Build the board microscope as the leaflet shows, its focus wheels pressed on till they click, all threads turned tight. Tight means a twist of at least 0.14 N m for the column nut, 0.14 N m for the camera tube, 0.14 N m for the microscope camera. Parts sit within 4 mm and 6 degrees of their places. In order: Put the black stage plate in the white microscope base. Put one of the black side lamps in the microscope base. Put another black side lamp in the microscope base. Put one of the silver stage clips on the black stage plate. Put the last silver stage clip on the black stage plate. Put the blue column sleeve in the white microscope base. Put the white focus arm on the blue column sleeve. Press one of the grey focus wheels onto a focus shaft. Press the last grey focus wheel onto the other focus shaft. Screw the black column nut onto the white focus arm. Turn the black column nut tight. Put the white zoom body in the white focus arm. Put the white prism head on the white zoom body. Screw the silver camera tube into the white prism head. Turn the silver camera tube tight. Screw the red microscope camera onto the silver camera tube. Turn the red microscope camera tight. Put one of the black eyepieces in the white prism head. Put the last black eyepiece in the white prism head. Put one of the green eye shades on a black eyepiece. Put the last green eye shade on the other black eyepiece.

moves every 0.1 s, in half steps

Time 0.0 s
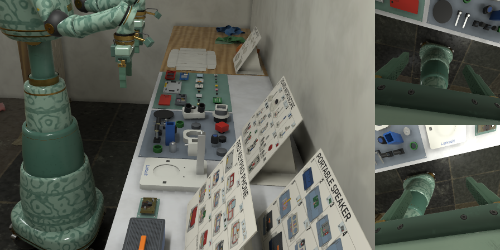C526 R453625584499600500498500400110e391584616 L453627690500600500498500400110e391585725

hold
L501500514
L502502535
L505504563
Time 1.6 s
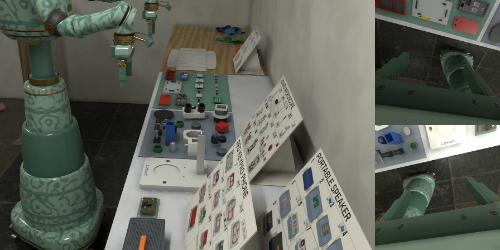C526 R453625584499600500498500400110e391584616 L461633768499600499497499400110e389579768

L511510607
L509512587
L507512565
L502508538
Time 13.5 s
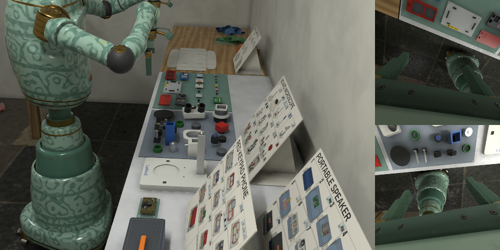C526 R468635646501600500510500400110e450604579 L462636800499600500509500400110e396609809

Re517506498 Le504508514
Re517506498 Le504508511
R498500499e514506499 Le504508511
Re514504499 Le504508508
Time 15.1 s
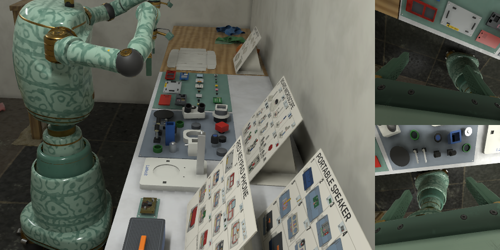C526 R468635646500600500509500400110e458606579 L462636800499600500509500400110e399613813

hold
hold
R504518514 L500500500
R507538529e510514519
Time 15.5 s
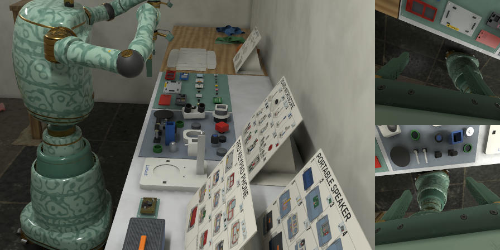C526 R468638648500600500509500400110e458607579 L462636800499600500509500400110e399613813

R511560547500502500500e516520531
R516574559500506500500
R518588569502506501500
R520594573503506500500
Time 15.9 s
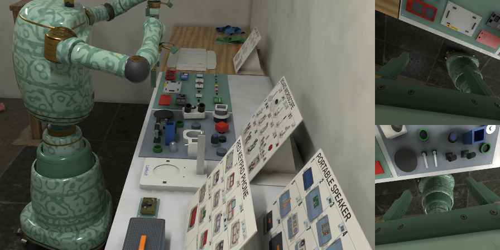C526 R472655661499600500505500400110e462615589 L462636800499600500509500400110e399613813

R519598575501508498500e506586572
R519598575501508498500e498588576
R519598575501506498500e489584576
R519598575501506498500e482580576
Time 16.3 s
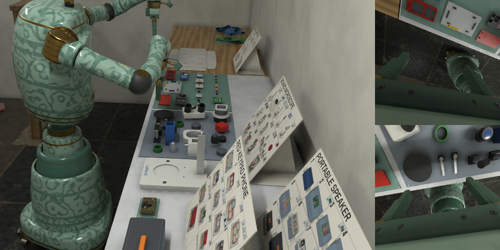C526 R476676677498600500500500400110e462633606 L462636800499600500509500400110e399613813

R517592571501506498500e476572574
R516586562503506497500e473562568
R513570547e474546551
R508550532e481532536
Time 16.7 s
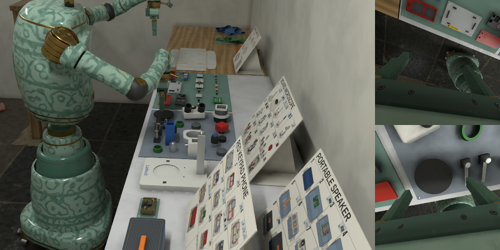C526 R479693689498600500497500400110e457645620 L462636800499600500509500400110e399613813

R503526518501500498500
hold
hold
R500500497
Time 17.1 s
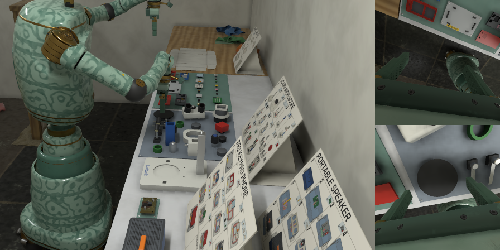C526 R480695690499600500497500400110e456647622 L462636800499600500509500400110e399613813

hold
hold
R502508501
R503516500
